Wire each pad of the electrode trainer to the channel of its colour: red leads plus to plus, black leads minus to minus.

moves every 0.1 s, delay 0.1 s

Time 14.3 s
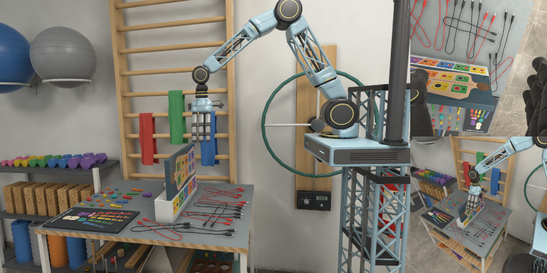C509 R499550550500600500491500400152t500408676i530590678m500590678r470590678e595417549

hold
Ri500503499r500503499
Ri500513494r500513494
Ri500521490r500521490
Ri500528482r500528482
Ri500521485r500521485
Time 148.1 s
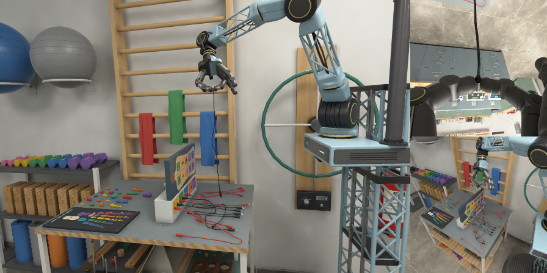C509 R512498536507584446599489495004t500485658i530594677m500512661r470593677e596422501

hold
hold
hold
hold
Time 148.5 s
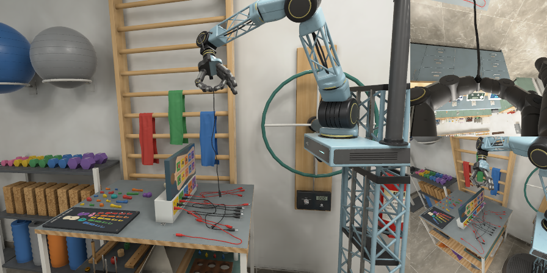C509 R512498536507584446599489495004t500485658i530594677m500512661r470593677e596422501

hold
hold
hold
hold
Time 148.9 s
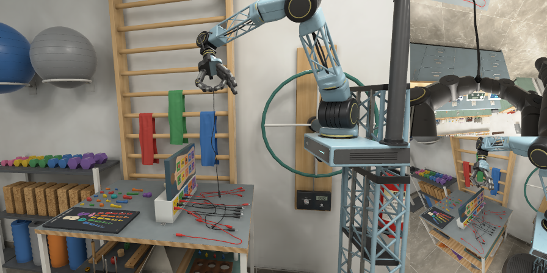C509 R512498536507584446599489495004t500485658i530594677m500512661r470593677e596422501

hold
hold
hold
hold
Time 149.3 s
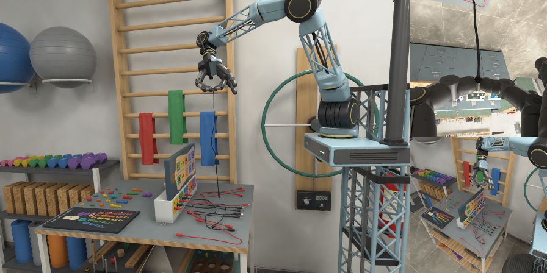C509 R512498536507584446599489495004t500485658i530594677m500512661r470593677e596422501

hold
hold
hold
hold
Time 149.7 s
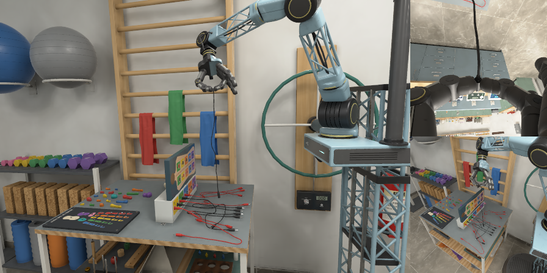C509 R512498536507584446599489495004t500485658i530594677m500512661r470593677e596422501

hold
hold
hold
hold
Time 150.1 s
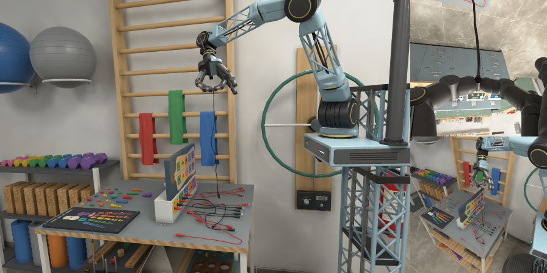C509 R512498536507584446599489495004t500485658i530594677m500512661r470593677e596422501

hold
hold
hold
hold
